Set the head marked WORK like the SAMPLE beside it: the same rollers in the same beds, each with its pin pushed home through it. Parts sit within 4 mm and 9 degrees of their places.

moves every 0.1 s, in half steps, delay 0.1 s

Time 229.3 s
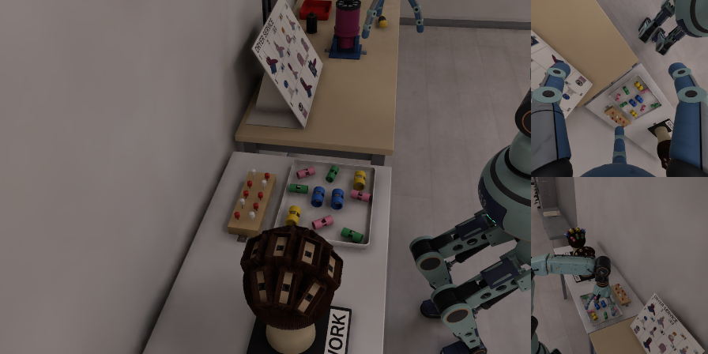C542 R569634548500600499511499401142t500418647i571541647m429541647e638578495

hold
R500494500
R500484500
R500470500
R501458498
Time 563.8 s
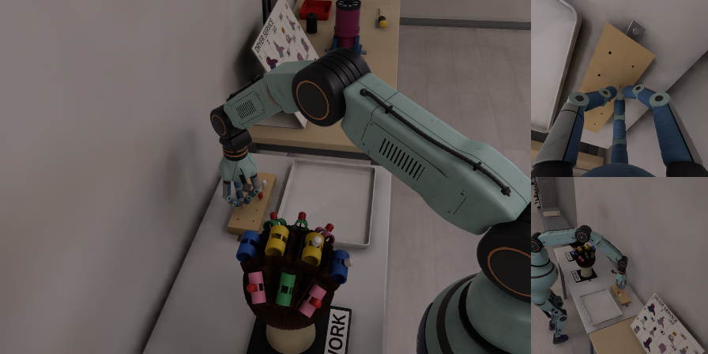C542 R470715473500600500403500523010t500487647i512507647m489506647e518602419

Rt500513492i482490488m517490488
Rt500512493i485491490m514492490
Rt500511494
Ri484491490m515492491
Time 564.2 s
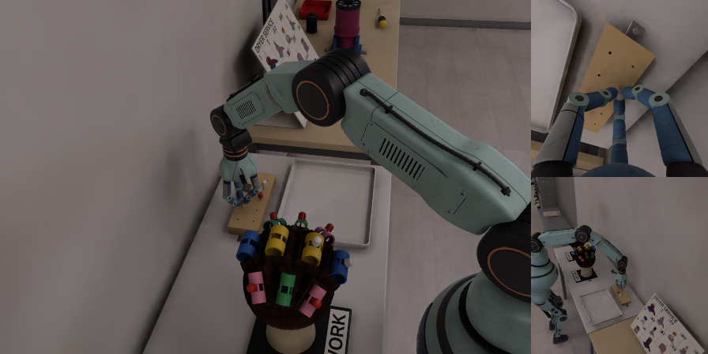C542 R470715473500600500403500523008t500488646i511507646m490505646e518602419

Rt500513493i483490489m516491490
Rm517491489
Rt500514492i482489488
Rm518490488
R500494500i481488487
R500482500t500515492
R501466498i480488486m519490487
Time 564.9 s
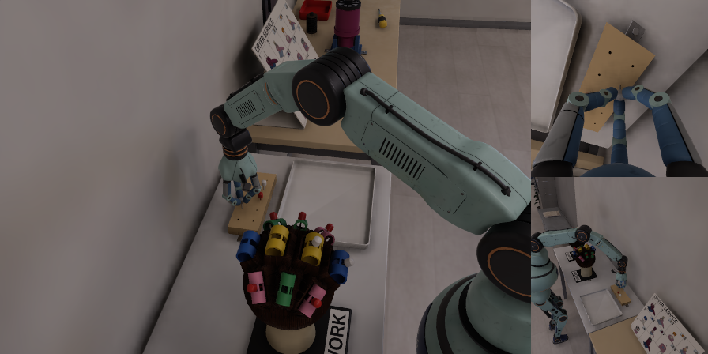C542 R470713473500600500403500523007t500489645i511506646m490505645e518601419

R502452497t500515491
R505438484501500498500i479487485m520489486
R510432464501500494500t500516491
R512426446504500490500t500516490i478486484m521489485
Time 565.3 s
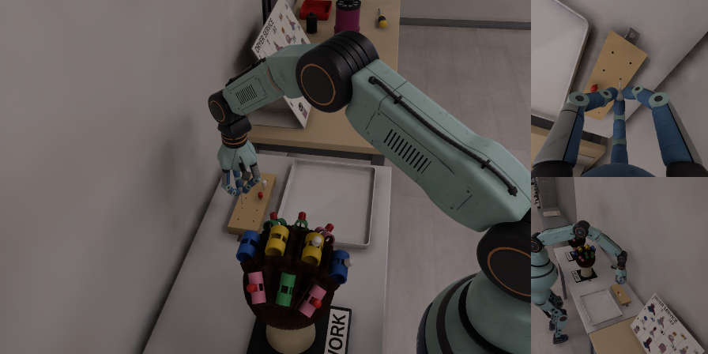C542 R471698467503600502403502523007t500489645i511506646m490505645e520590414

R511424436504500490500t500517490
R508424430501500491500
R506426426499500490500i477486483
R502430421497502489500m522488485
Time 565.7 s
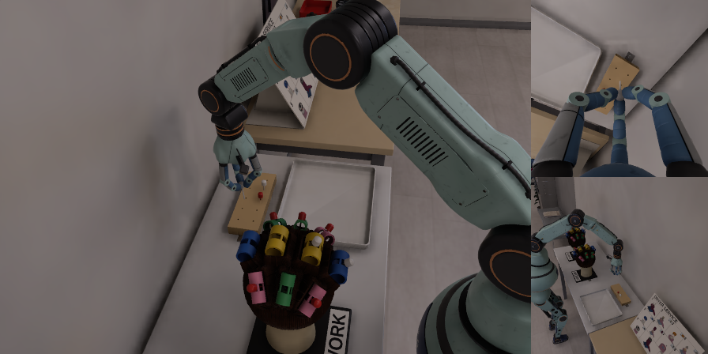C542 R473682452509600503403508523007t500489645i511506646m490505645e523574402

R498434419497502489500
R495436417496502488500
R493440413493504489500
R489444411493504489500
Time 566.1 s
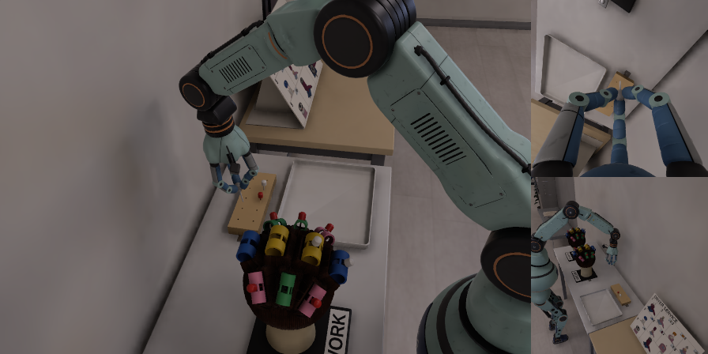C542 R472668433517599500405516525007t500489645i511506646m491505645e525564391

R487446410492502486500
R488446408492502483500
R488448408492502483500
R490452409492502483500
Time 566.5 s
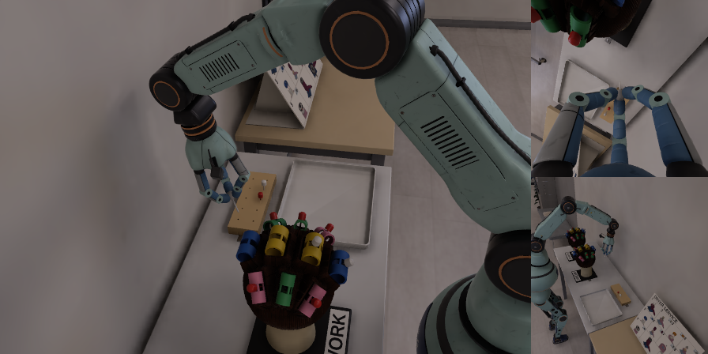C542 R470657415527596496407527525007t500489645i511506646m491505645e524560382

R492454410492500483500
R497458418492500483500i478486483m521489485
R499464429493500484500
R499472441495498485500
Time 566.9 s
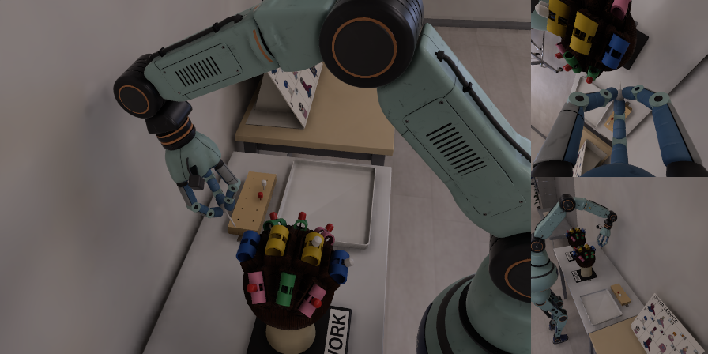C542 R469647395540591491412541523007t500489645i511506645m490505645e523559375

R501478453496498488500
R504488467498500492500
R507502485
R507508497498500499500
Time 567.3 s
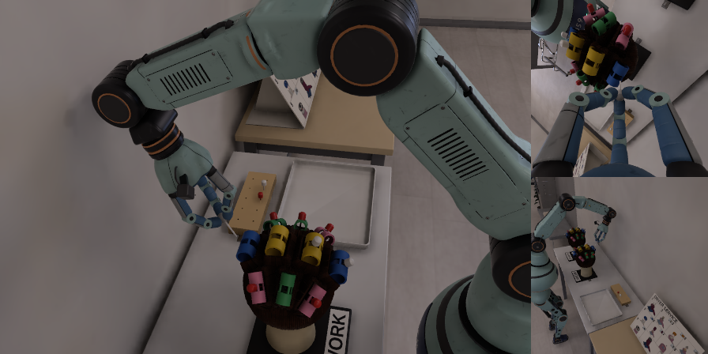C542 R470645389544589490414545522007t500489645i511506645m490505645e522559373

hold
hold
hold
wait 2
R504508500500498496500
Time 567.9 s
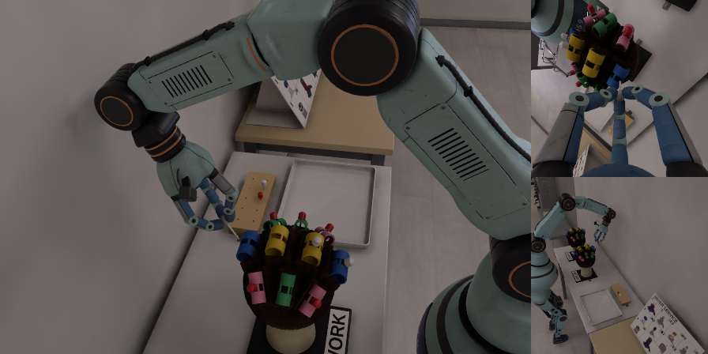C542 R470646390544589490414545522007t500489645i511506645m490505645e522559373

R507516500501498491500
R507522500501500487500
R510526499498500485500
R508526498495500485500
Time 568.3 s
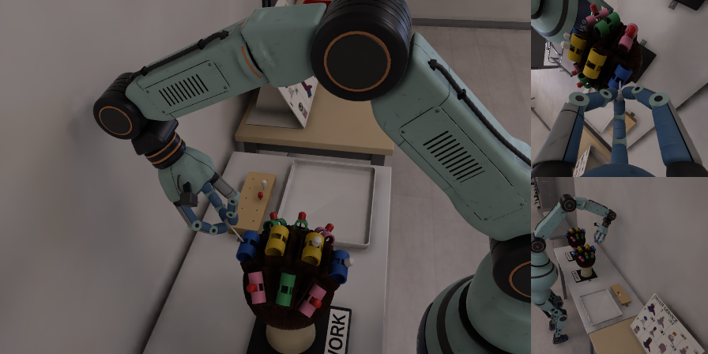C542 R473650389552585490418553521007t500489645i511506645m490505645e518563374

R508524498497500486500
R507522500498500487500
R508522498497500489500i477485483
R511520497498500492500
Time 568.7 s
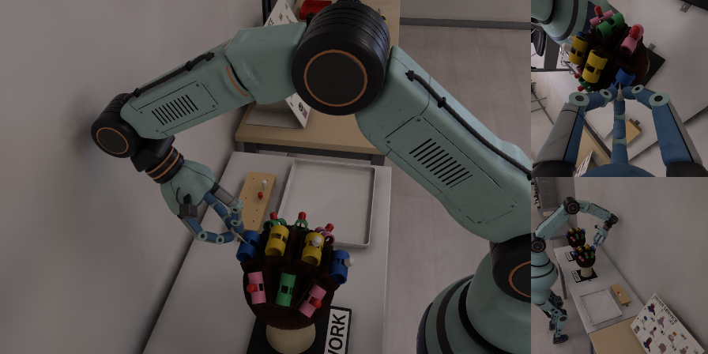C542 R474654389559580488423560520007t500489645i511506645m491505645e513568375

R513518498
R511518497
R511516497
hold
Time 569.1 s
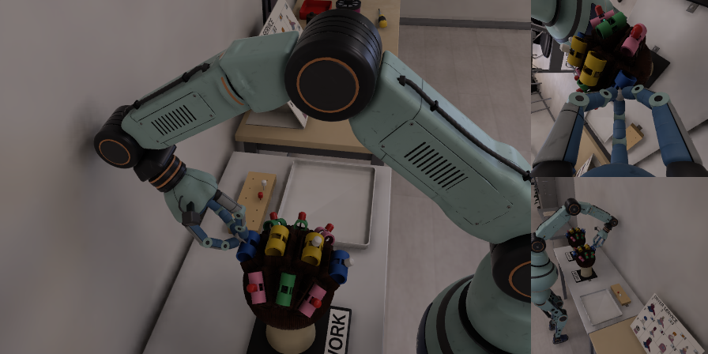C542 R476657389561578488425563520007t500489645i511506645m490505645e513569375

Rt500518489m522489485
R501502498
R498498499
R497498501
Rt500519488i477485482
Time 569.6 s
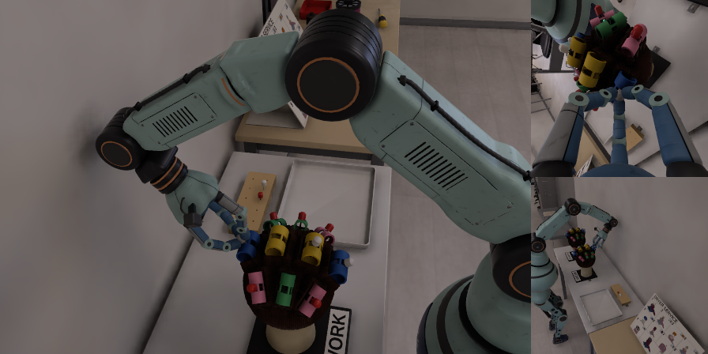C542 R476657389562578488425563520007t500489645i511506645m491505645e513569375

hold
hold
R497496501t500510495i487492492m512494493
R496494500t500499500i499500500m500499500
Rt500498500i502501500m498501500
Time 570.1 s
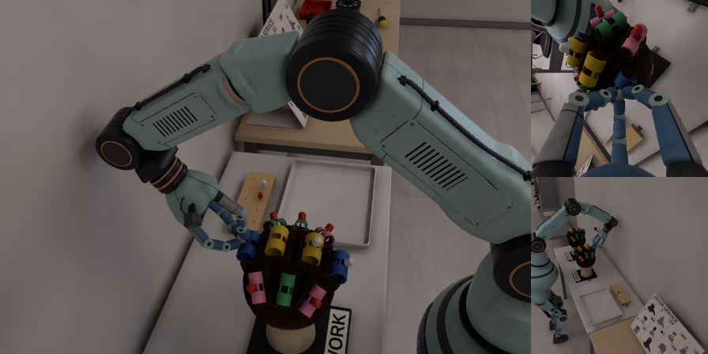C542 R476657389561578488425563520009t500488646i512507646m490506646e513569375

Rt500496500i503502500m497502500
Ri502501499
R499498502
R496490502t500499500i501501500m498502500
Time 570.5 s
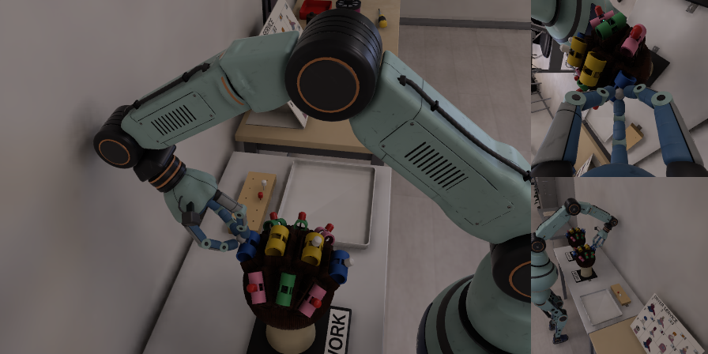C542 R475656389561578488424562520015t500484646i514508645m487507646e513569375

R492484505t500498501i502501501m497502501
R495490516500498504500
R501504529500498507500t500498501
R508518545500498512500
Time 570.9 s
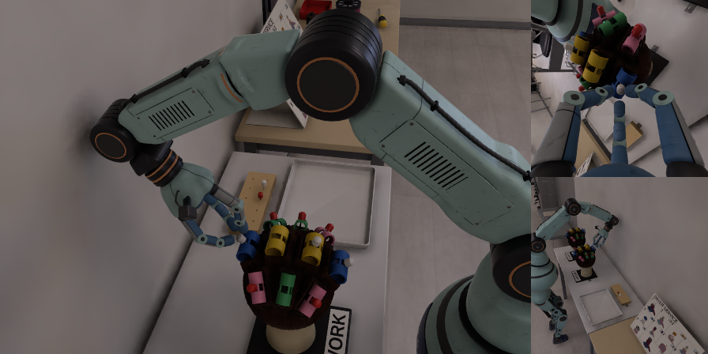C542 R474654391560579488423561519019t500482647i516509646m485509647e514568376

R514528558501496514500t500499500
R519536573500494519500
R519542584501492522500
R517544590500492523500i501501500
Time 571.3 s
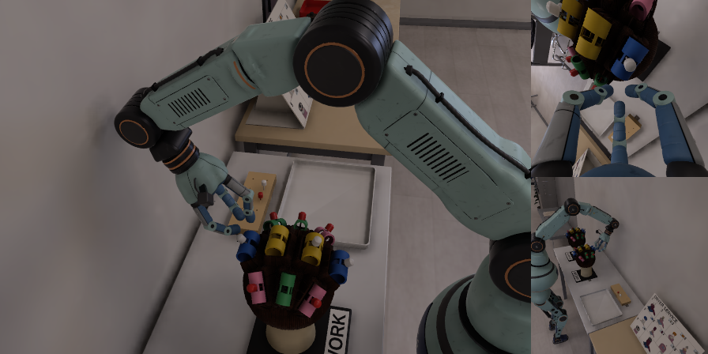C542 R478663408549587490415550516020t500481647i516509646m484509647e518566382

R514546591501490524500
R510546591501490524500
R507546591501490524500
R504546592502490523500
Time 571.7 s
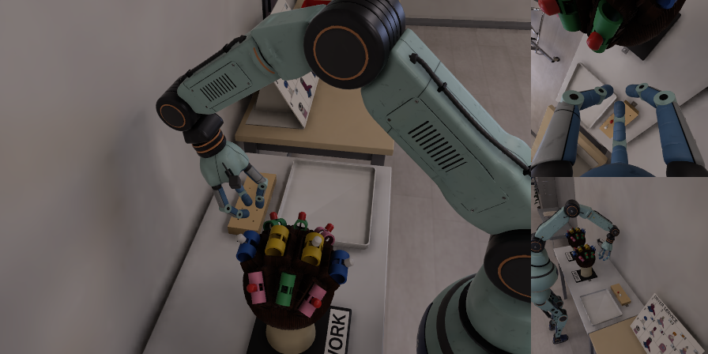C542 R480673428533594493406533509021t500481647i517510646m484509647e521567392

R503546591502490523500
R499546589502490520500
R499548589503490518500
R499552589503490518500
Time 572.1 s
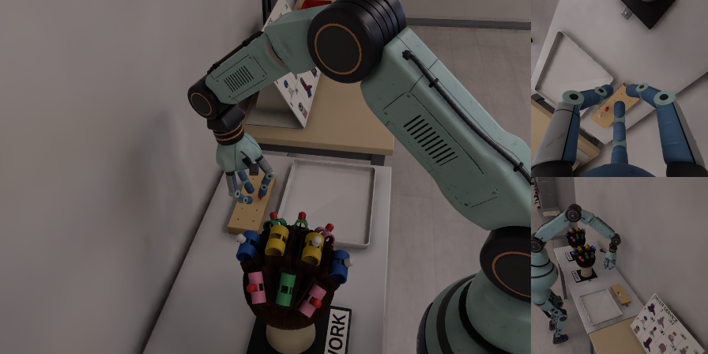C542 R480684448518598495402519502021t500481647i517510646m484509647e523573402

R499554589504490517500
R501558585504490517500
R502560581505490515500
R506562574504490512500
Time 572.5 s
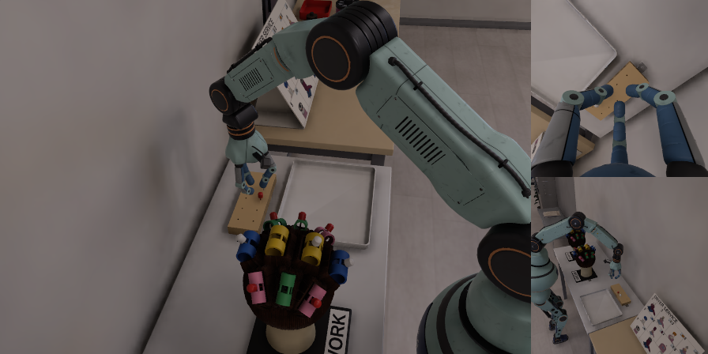C542 R480696467507600498400507495021t500481647i517510646m484509647e524584414

R508562566503490511500
R507558554502492508500
R506554539503494507500
R504550521
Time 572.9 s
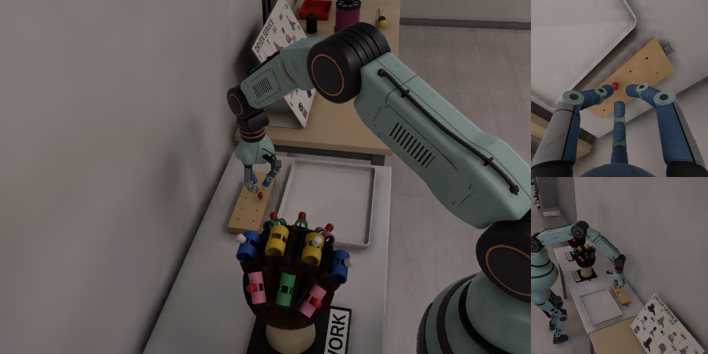C542 R482709479501600500401501489021t500481647i517510646m484509647e525596422

R500542507
R500530500
R500518500
R500508500
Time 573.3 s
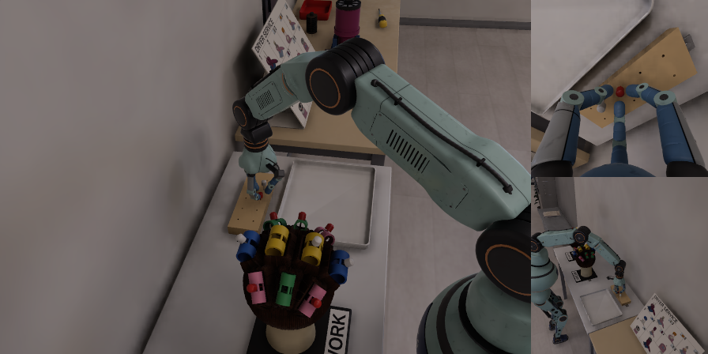C542 R482716480500600500401500489021t500481647i517510646m484509647e524601424

hold
hold
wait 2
R499500497t500505500i496498500m505497500
R498500496
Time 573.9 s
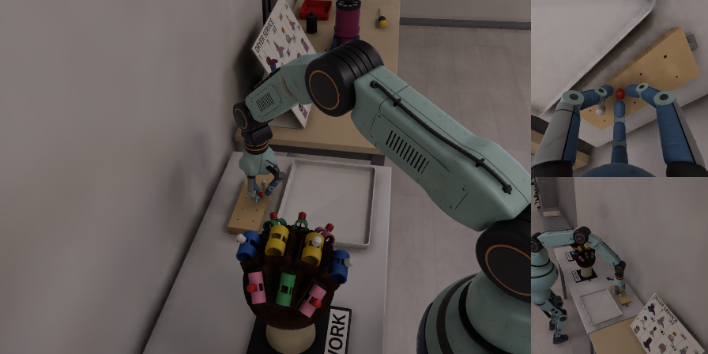C542 R482717480500600500401500489020t500482647i516509646m485509647e524601424

Rt500505500i496498500m505497500
Rt500505500i496498500m504498500
Ri496498500
Rt500504498i496497498m506497497
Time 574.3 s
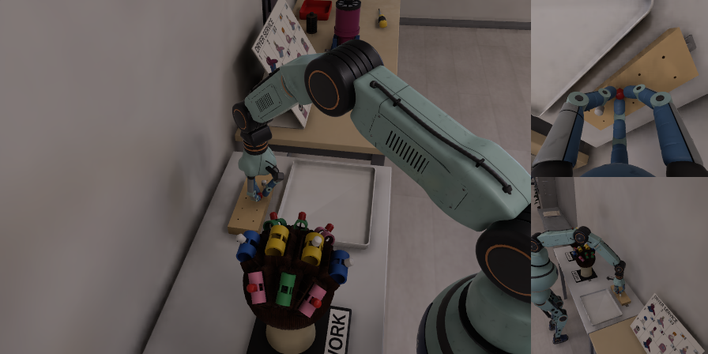C542 R481717480500600500401500489011t500487647i513508647m489506647e524601424

R500502500t500510494i487492491m515491490
R500500500t500514492i482489488m519488487
R500488500t500512493i485491490m516491489
R500474500
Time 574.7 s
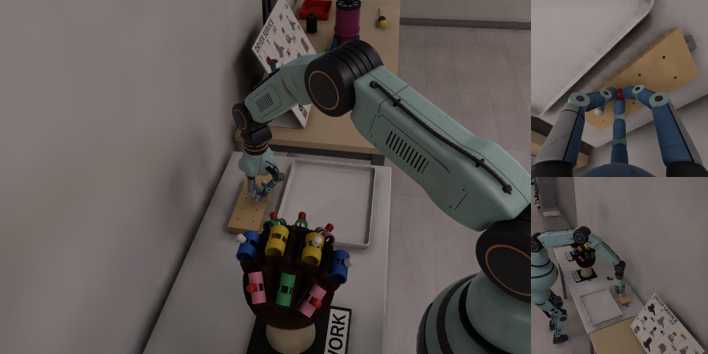C542 R481716480500600500401500489007t500488646i511507646m491505646e524600423

R500456500
R501440498500498500500t500513493i484491490m517490489
R503422488504494500500t500514493i483490489m518490488
R503410476508492498500t500514492i482490488
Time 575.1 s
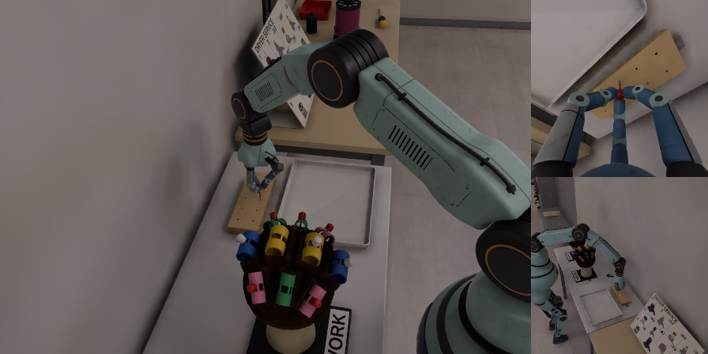C542 R482703479500600502401500487007t500489646i511507646m491505646e526590420

R503404462511492497500
R504406451511490497500i482490489
R505410442511488497500m519490488
R507414436511488497500
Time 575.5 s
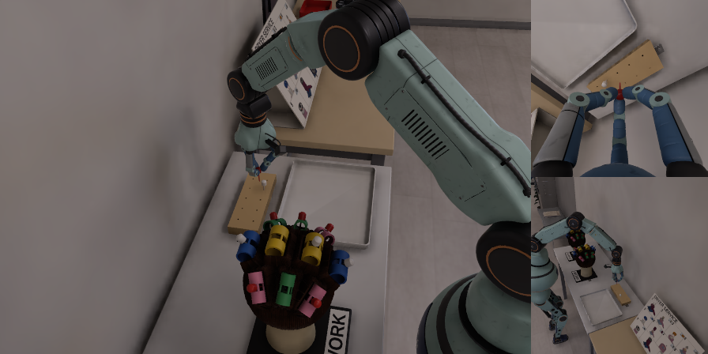C542 R482685471500600510402502480007t500489646i511507646m491505646e530571407

R506422429512488496500
R507424424512488496500
R507430420512488496500
R508434415513488494500
